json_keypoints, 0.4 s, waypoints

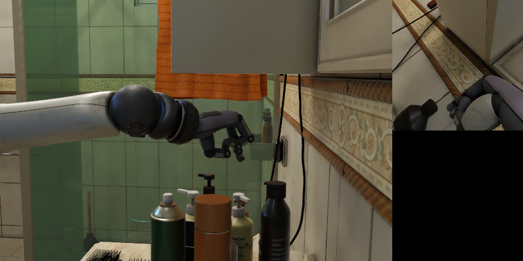R 427 -640 286, 34 -49 -80, 45 -66 60, 0, tips 18 37 67, 14 40 105, 5 36 62, -8 34 56. Camera -268 -641 419, 99 10 -13, 10 -99 1
{"arm": {"points": [386.1, -581.5, 382.8, 422.1, -633.7, 280.4, 431.2, -646.9, 292.3], "thumb": [17.7, 36.8, 67.5], "index": [14.4, 40.3, 104.7], "middle": [4.9, 36.5, 62.4], "ring": [-8.3, 33.7, 55.9]}}

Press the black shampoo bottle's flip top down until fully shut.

{"arm": {"points": [354.1, -537.0, 395.1, 389.6, -588.9, 292.3, 398.7, -602.2, 304.1], "thumb": [17.5, 37.6, 67.4], "index": [14.7, 40.0, 104.6], "middle": [4.9, 36.5, 62.3], "ring": [-8.2, 33.9, 56.1]}}
